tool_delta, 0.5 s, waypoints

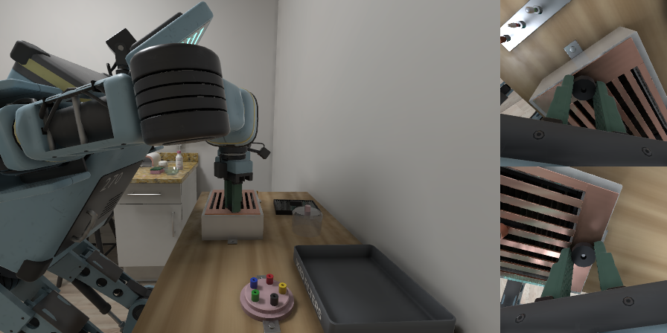R -40 205 582, 0 100 0, 54 0 -84, 27. L -52 205 769, 0 100 1, 72 0 -70, 25. Base. Camera 1093, 0 18 98, 100 -2 0

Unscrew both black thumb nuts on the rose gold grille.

R500500501500500487515 L501500500499500488513 B500500500
